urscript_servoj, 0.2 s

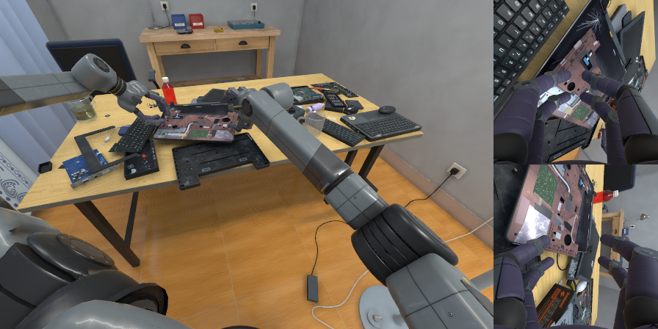R joints 70 -18 -65 56 57 -43 8, 737 450 134, 36 79 -49, 34 38 86, 85, tips 22 -53 176, 22 52 176, -22 52 176, -22 -52 176. L joints 15 106 -37 70 -35 50 -62, 614 734 101, 61 -12 -79, 75 -23 62, 17, tips 22 18 176, 22 -17 175, -22 -18 175, -22 18 176. Torso joints 425. Camera 123 42 504, 65 37 -67, 49 -87 0
servoj([1.2238, -0.3139, -1.1263, 0.9693, 0.9875, -0.7473, 0.1349]) # right
rq_move(111) # right
set_thumb([0.022, -0.053, 0.176]) # right
set_index([0.022, 0.052, 0.176]) # right
set_middle([-0.022, 0.052, 0.176]) # right
set_ring([-0.022, -0.052, 0.176]) # right
servoj([0.2563, 1.8538, -0.6541, 1.2242, -0.6050, 0.8661, -1.0759]) # left
rq_move(227) # left
set_thumb([0.022, 0.018, 0.176]) # left
set_index([0.022, -0.017, 0.175]) # left
set_middle([-0.022, -0.018, 0.175]) # left
set_ring([-0.022, 0.018, 0.176]) # left
set_torso([0.425])

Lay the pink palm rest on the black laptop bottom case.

servoj([1.2240, -0.3144, -1.1266, 0.9681, 0.9870, -0.7472, 0.1353]) # right
servoj([0.2825, 1.8716, -0.7090, 1.1946, -0.5367, 0.9443, -1.0261]) # left
rq_move(226) # left
set_thumb([0.022, 0.019, 0.175]) # left
set_index([0.022, -0.018, 0.176]) # left
set_middle([-0.022, -0.019, 0.176]) # left
set_ring([-0.022, 0.018, 0.175]) # left
